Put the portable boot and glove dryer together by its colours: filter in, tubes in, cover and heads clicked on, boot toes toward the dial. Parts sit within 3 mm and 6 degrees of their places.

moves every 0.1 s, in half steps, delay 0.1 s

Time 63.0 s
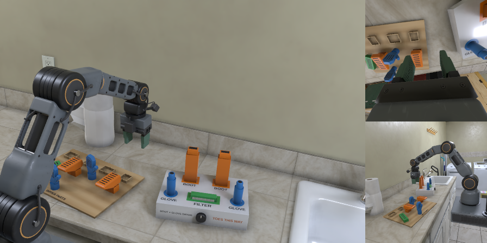C525 R463659535502600505588500453057e428580460

R383532522498522502500
R381530524499520504500
R381530524499520504500
R381532524500522502500
R381532524500522502500
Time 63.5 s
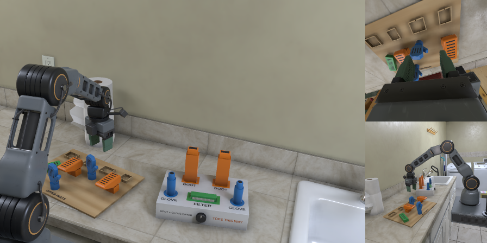C525 R431668541502600502577500436057e417581465

R381532524499520504500
R382532524499520504500
R385534523499520504500
R391538522500520502500
R404548521500518502500
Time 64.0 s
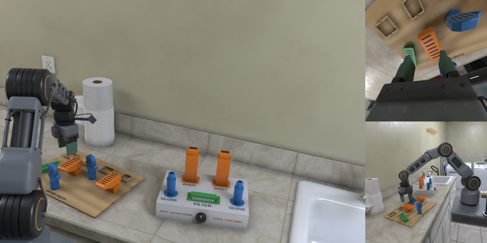C525 R396678547501600501561500421057e405588473

R421560518500514502500
R446558513500510502500
R472546506
R491530502
R498518500
